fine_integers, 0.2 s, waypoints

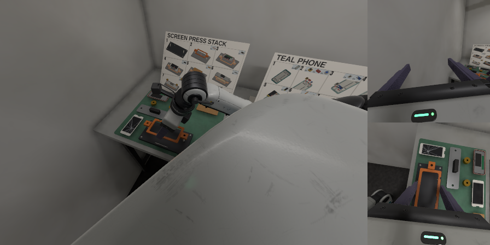R 404 -198 73, 40 18 -90, 44 -90 1, 76. L 361 385 426, 91 -41 -11, -41 -91 0, 128. Base. Head -42 52. Camera 126 -50 505, 45 -41 -79, -68 -74 0
40418,-19776,7327,-28966,-6729,-6756,7588,36126,38496,42633,21091,-4534,18829,12800,0,0,0,-7411,9140

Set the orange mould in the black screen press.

40545,-19494,6425,-28904,-6716,-6799,7096,36089,38453,42666,21074,-4549,18838,12800,-27,6,6,-7254,9108
